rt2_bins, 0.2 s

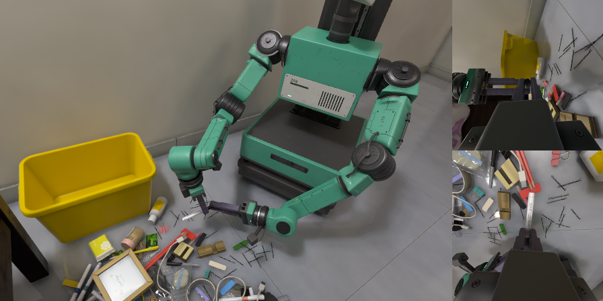R 497 -167 124, -18 21 -96, -62 -78 -5, 9. L 472 -145 126, 16 -97 -19, -25 15 -96, 12. Camera 948 112 815, -69 -34 -64, -51 86 9

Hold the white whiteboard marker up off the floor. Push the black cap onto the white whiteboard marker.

0 128 128 128 128 128 128 255 128 128 128 128 128 128 161
